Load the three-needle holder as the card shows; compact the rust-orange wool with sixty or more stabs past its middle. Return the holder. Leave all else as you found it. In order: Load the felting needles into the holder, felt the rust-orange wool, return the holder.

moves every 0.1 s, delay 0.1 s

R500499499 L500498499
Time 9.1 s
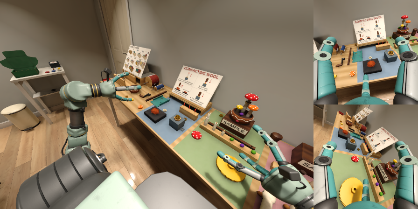C537 R573583305472513595596496529142t500418647i571541647m429541647e624600193 L468563380580520556559465428142t500582647i571459647m429459647e411615320 E540536

B501503499
B503510498
B505520495
B508530493
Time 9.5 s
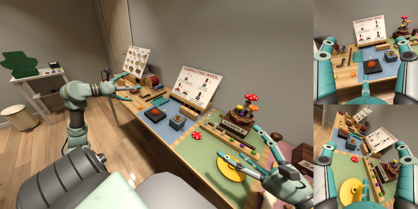C536 R573583306471513595596496529142t500418647i571541647m429541647e623600194 L468562380580520556560465428142t500582647i571459647m429459647e410615320 E540536

B511540490
B514549489
B516556487
B517561486
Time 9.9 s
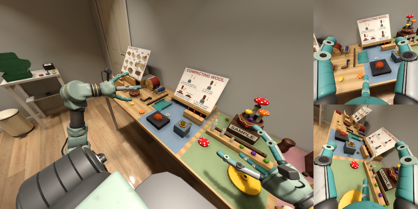C536 R573583306471513595596496529142t500418647i571541647m429541647e625600192 L468562380580520556560465428142t500582647i571459647m429459647e412615318 E540536

L499499499 B518565484
B519568484
B520569484
B520568484
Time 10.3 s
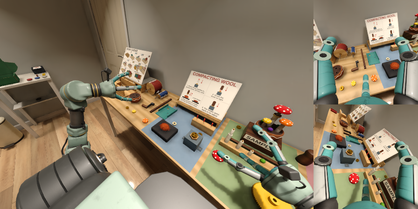C537 R573583305471513595596496529142t500418647i571541647m429541647e626600191 L468562380580520556559465428142t500582647i571459647m429459647e413615317 E540536

B519566484
B517562485
B516557486
B514550488
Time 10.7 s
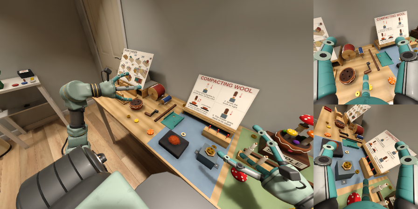C537 R574583305472514595596496529142t500418647i571541647m429541647e626600190 L468563379580520556559464428142t500582647i571459647m429459647e413614316 E540536

B512543490
B509534492
B507524494
B504513497
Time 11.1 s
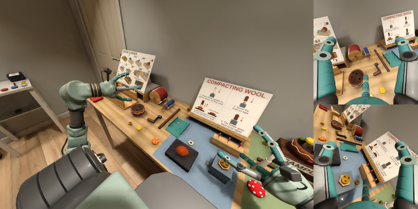C537 R574583305472514595596496529142t500418647i571541647m429541647e625600191 L469563379580520556559464428142t500582647i571459647m429459647e412614317 E540536

hold
hold
hold
hold
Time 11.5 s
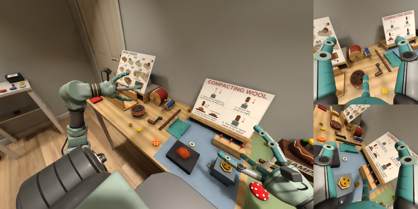C537 R574583305472513595596496529142t500418647i571541647m429541647e624600193 L468562379580520556559465428142t500582647i571459647m429459647e411614320 E540536

hold
hold
hold
hold
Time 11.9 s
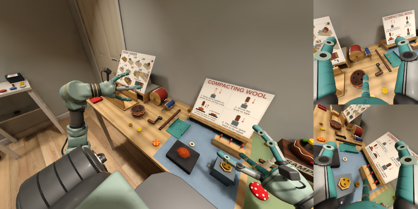C537 R573583305472514595596496529142t500418647i571541647m429541647e624600193 L468563380580520556559464428142t500582647i571459647m429459647e411615319 E540536

E499501
E484506
E457518
E422532
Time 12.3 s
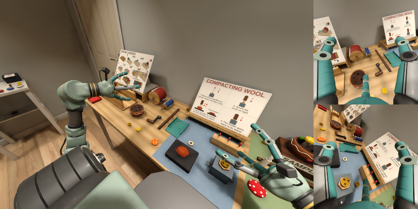C537 R571583307469514594595496532142t500418647i571541647m429541647e625600197 L464562379579520559561465429142t500582647i571459647m429459647e408614317 E538537

E391545
E374551
E374551
E392544
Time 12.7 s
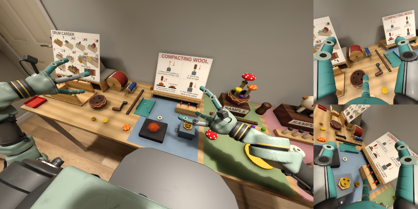C547 R534580332432514572572496569142t500418647i571541647m429541647e629597254 L406560352547520586585465462142t500582647i571459647m429459647e382612273 E514547

E425531
hold
hold
hold
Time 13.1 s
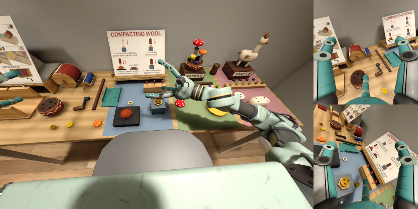C555 R502578340413514547547496588142t500418647i571541647m429541647e616595296 L374558318517520597593465491142t500582647i571459647m429459647e376610236 E496554

hold
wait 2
R500498500499500499500t500501500i499500500m501500500
R500497505495500491500t500509500i492496500m508496500
R500496511490500482500t500512500i490494500m510494500
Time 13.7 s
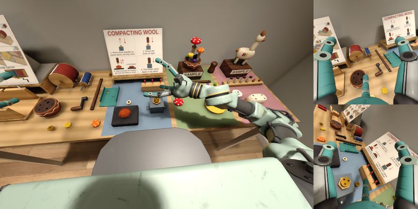C555 R500578340413514546546496589142t500419647i570540647m430540647e616595297 L374558317516520597593465492142t500582647i571459647m429459647e376610234 E495555

R500494520487500474500t500511500i491494500m509494500
R500494527485500471500t500507499i491495499m509495499
R500494531485500471500t500506500i491495500m509495500
R499495532485500471500t500505500i491495500m509495500
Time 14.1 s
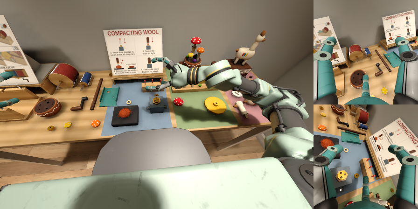C555 R500578347421544542545496589115t500433647i556533647m444533647e613579310 L374558317516520597593465492142t500582647i571459647m429459647e376610234 E495555

R498497532485500471500t500506500i490494500m510494500
R497500532484500470500t500507500i490494500m510494500
R496503532484500470500t500508500i490494500m510494500
R495506531484500470500t500508500i490494500m510494500
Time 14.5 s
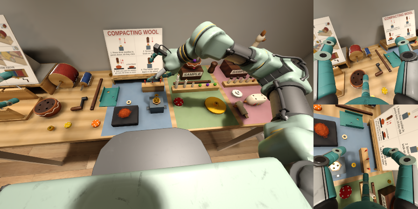C555 R500579358440574532544497590092t500441647i545526647m455526647e603558323 L374558317516520597593465492142t500582647i571459647m429459647e376610234 E495555

R494509530485500471500t500508500i490494500m510494500
R493512529485500471500t500508500i490494500m510494500
R493515528485501471500t500509500i489494500m511494500
R492516526485501471500t500512500i489494500m511494500
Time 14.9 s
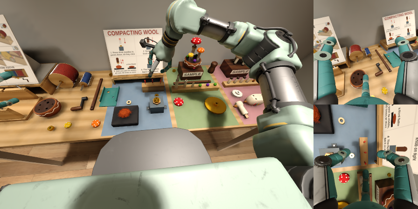C555 R499583368469594516543499590067t500452647i533519647m467519647e584542332 L374558317516520597593465492142t500582647i571459647m429459647e376610234 E495555

R493514522487501475500t500512500i489494500m511494500
R495511516490500479500t500512500i489493500m511493500
R498506509494500487500t500512500i493496500m507496500
Rt500513500i495497500m505497500
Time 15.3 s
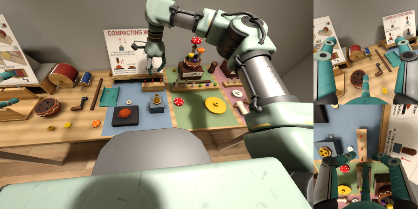C555 R497588374496600501544501590037t500467647i520511647m480511647e561535335 L374558317516520597593464492142t500582647i571459647m429459647e377610234 E495555

Rt500513500i496498500m504498500
Rt500503499i494497498m506497498
Rt500509495i484491492m516491492
Rt500503499i497498498m503498498
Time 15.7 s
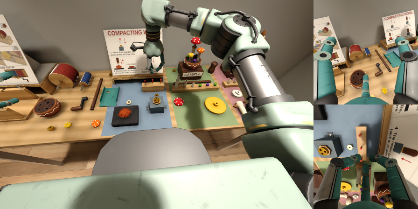C555 R497589375500600500543500590019t500479646i513508646m487508646e556534336 L374558317516520597593465492142t500582647i571459647m429459647e376610234 E495555

Rt500510497i492495495m508495495
Rt500513495i488493492m512493492
R502498498t500498503i507504504m493504504
Rt500493504
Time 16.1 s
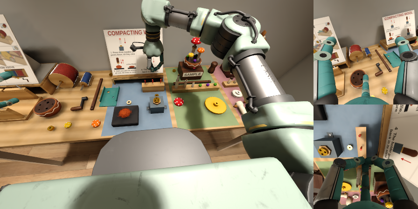C555 R497589375500600500543500590000t500490642i506502642m494502642e556535336 L374558317516520597593465492142t500582647i571459647m429459647e376610234 E495555

hold
Rt500498501
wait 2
R500504496
R499510493
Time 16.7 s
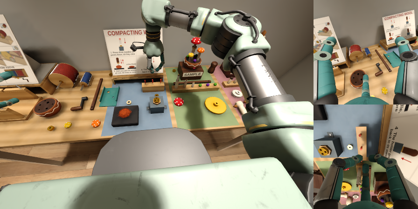C555 R497589375500600500544500590018t500483647i514508647m486508647e556534335 L374558317516520597593465492142t500582647i571459647m429459647e376610234 E495555

R497520489
R496527487
R497529489
R498526493e501522502
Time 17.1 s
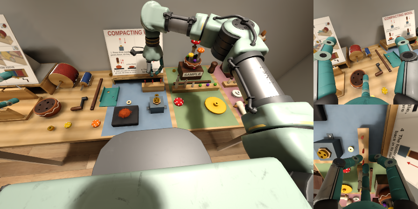C555 R496594372500600500543500590018t500483647i514508647m486508647e557537336 L374558317516520597593465492142t500582647i571459647m429459647e376610234 E495555

R500520497
R501516498
hold
R501504499
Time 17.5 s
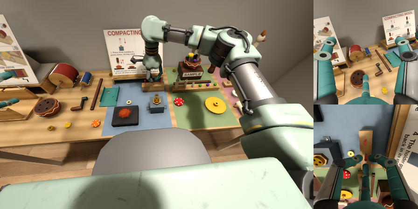C555 R495602371500600500544500590018t500483647i514508647m486508647e558543337 L374558317516520597593465492142t500582647i571459647m429459647e376610234 E495555

R501500499
hold
hold
Rt500505500i496498500m504498500
Ri495498500m505498500
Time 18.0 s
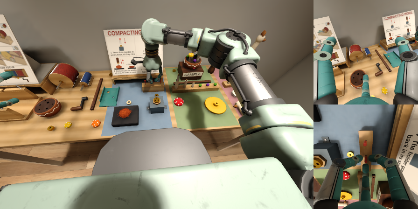C555 R496604371500600500544500590018t500483647i514508647m486508647e558544337 L374558317516520597593465492142t500582647i571459647m429459647e376610234 E495555

Rt500505500i495497500m505497500
Rt500503499i496498498m504498498
Rt500506497i492495496m508495496
Rt500502499i497498499m503498499
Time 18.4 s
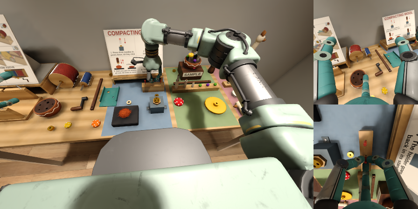C555 R496604371500600500544500590005t500489646i509505646m491505646e558544337 L374558317516520597593465492142t500582647i571459647m429459647e376610234 E495555

Rt500505498i493496497m507496497
Rt500509496i489494493m511494493
R501498499i488493492m512493492
R501493499t500508496i490494494m510494494
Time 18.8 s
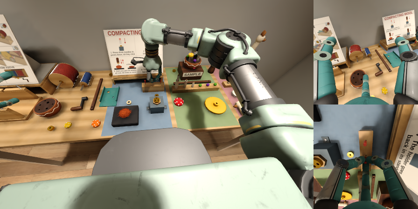C555 R496604371500600500544500590002t500490646i507504646m493504646e558544337 L374558317516520597593465492142t500582647i571459647m429459647e376610234 E495555

R501485499t500507496i492495495m508495495
R501472499t500507497
R501461499t500506497i492496496m507495496
R501451497
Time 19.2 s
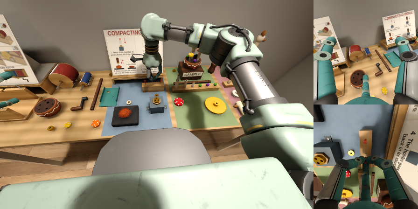C555 R496598371500600500544500590002t500490646i508504646m492504646e558542336 L374558317516520597593465492142t500582647i571459647m429459647e376610234 E495555

R501448494i493496496m507496496
R503455481
R505468466
R506482452t500505497i494496496e521482494
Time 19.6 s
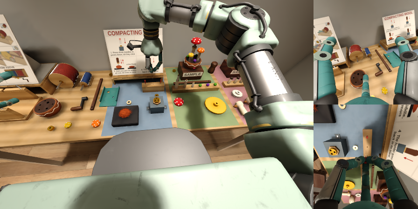C555 R496583368500600500543500590003t500490646i508505646m492504646e557530335 L374558317516520597593465492142t500582647i571459647m429459647e376610234 E495555

R507491445m506496496e522488495
R507497443
R507499443t500507497i492495495m508495495
R506501445t500508496i490494494m510494494
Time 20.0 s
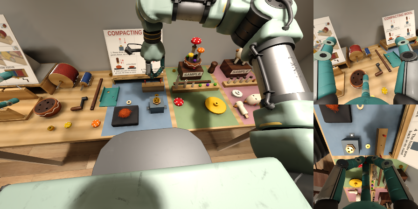C555 R497580351500600501544500590003t500490646i508504646m492504646e565525333 L374558317516520597593465492142t500582647i571459647m429459647e376610234 E495555

R506503450t500509495i489494493m511493493
R505507464t500509496
R503510479i490494494m510494494
R502509491
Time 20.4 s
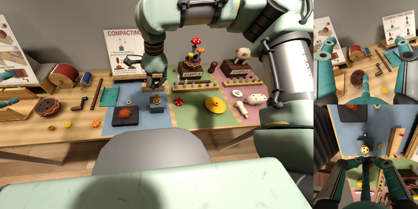C555 R499582336500600501544500590002t500490646i507504645m492504645e569521331 L374558317516520597593465492142t500582647i571459647m429459647e376610234 E495555

hold
hold
Rt500507496i492494495m508494495
Rt500506497i492495496
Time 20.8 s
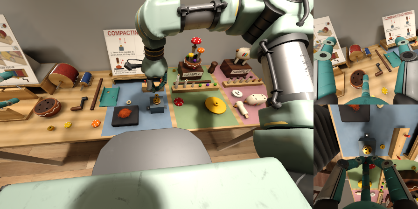C555 R499584335500600500544500590002t500490646i507504645m493504646e569522331 L374558317516520597593465492142t500582647i571459647m429459647e376610234 E495555

Ri493495496m507495496
hold
R501500499
R502502499t500506497
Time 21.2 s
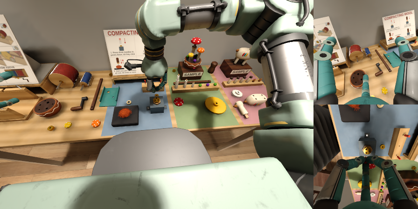C555 R499584335500600500544500590003t500490646i508504646m492504646e569522331 L374558317516520597593465492142t500582647i571459647m429459647e376610234 E495555

R502504498i493496496m507496496
R502506499t500505497
R501508499m506496496
R501510499e499512504
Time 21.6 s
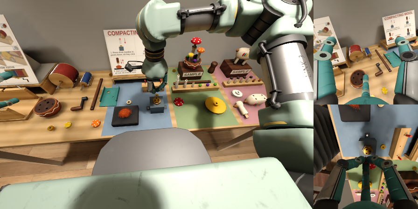C555 R499586335500600500544500590003t500490646i508504646m492504646e569523331 L374558317516520597593465492142t500582647i571459647m429459647e376610234 E495555

R501511499t500507497i492495496m507495496e498513504
R501513499t500508496i491494494m509494494e499514504
R501515500i490494494m510494494e499515504
R501518500i491494494
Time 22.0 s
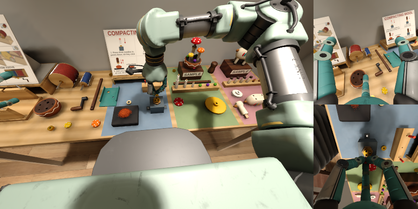C555 R499590335500600500544500590002t500490646i507504646m492504645e569526332 L374558317516520597593465492142t500582647i571459647m429459647e376610234 E495555

R501519500m509494495
R501519500
R501519500
R501517500
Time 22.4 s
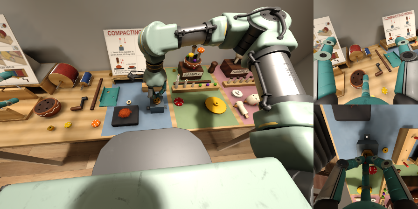C555 R499596335500600500544500590002t500490646i507504646m492504646e569531334 L374557317516520597593465492142t500582647i571459647m429459647e376610234 E495555

R501514500i492495495
R501509499
hold
R501501499m508495495
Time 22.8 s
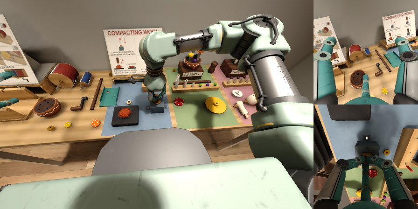C555 R499601335500600500544500590002t500490646i507504646m492504646e569535334 L374557317516520597593465492142t500582647i571459647m429459647e376610234 E495555

hold
Rt500507496
R501499499
Rt500505498i494496497m506496497
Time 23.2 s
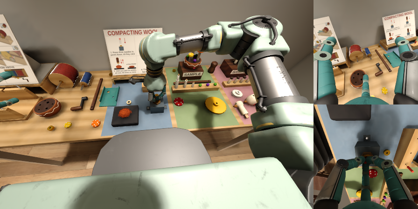C555 R499601335500600500544500590002t500490646i507504646m492504646e569535335 L374557317516520597593465492142t500582647i571459647m429459647e376610234 E495555

Rt500502499i498499499m502499499
R501498499t500499500i501500500m499500500
R501497499t500498500i502501500m498501500
R501495499t500497500i503502500m497502500
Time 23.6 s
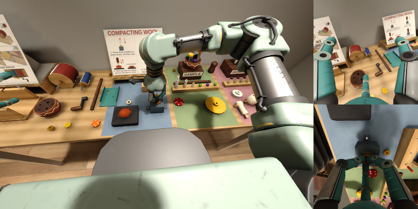C555 R499601335500600500544500590005t500488646i509505646m491505646e569535335 L374558317516520597593465492142t500582647i571459647m429459647e376610234 E495555

R501491499t500496500i503502500m496502500
R501485500i504503500m496503500
R503476507t500497500i504502500m497502500
R505470516e504484496
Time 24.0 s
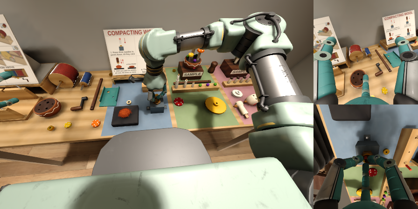C555 R499598335500600500543500590014t500484646i512507646m487507646e569533334 L374558317516520597593465492142t500582647i571459647m429459647e376610234 E495555

R508474532m498501501e504493498
R511484545i501501501e503502500
R513493556e499512503
R514498560
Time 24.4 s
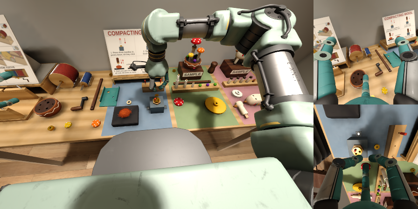C555 R501591346500600500544500590018t500483646i515508647m485508647e571530333 L374558317516520597593465492142t500582647i571459647m429459647e376610234 E495555

R514500560
R513504557
R510513545
R508524530
